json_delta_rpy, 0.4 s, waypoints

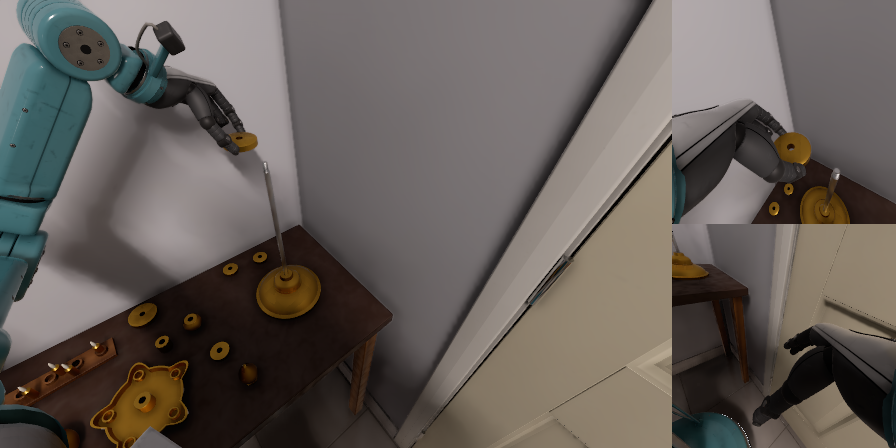R 225 -197 13, 0 52 -86, 100 0 0, 96, tips 15 -12 123, 21 106 124, 4 106 125. L 505 377 387, 22 -44 -87, -89 -47 1, 34, tips 16 -13 124, 15 -79 125, 6 -45 62. Base. Head 24 42. Camera 155 34 602, 68 30 -67, 41 -91 0

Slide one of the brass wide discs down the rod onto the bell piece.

{"right": {"position": {"x": -0.8, "y": -0.1, "z": -0.6}, "rotation": {"roll": -0.3, "pitch": 0.2, "yaw": 0.1}}, "left": {"position": {"x": -13.2, "y": -44.2, "z": 15.0}, "rotation": {"roll": 0.0, "pitch": -0.5, "yaw": -15.7}, "grip": 0.19, "thumb": {"thumb_x": 2.1, "thumb_y": -21.0, "thumb_z": -3.1}, "index": {"index_x": 2.0, "index_y": 21.0, "index_z": -4.0}, "middle": {"middle_x": 0.0, "middle_y": 0.0, "middle_z": -0.1}}, "base": {"forward": -0.1, "left": 0.0, "turn_left": 0.0}}
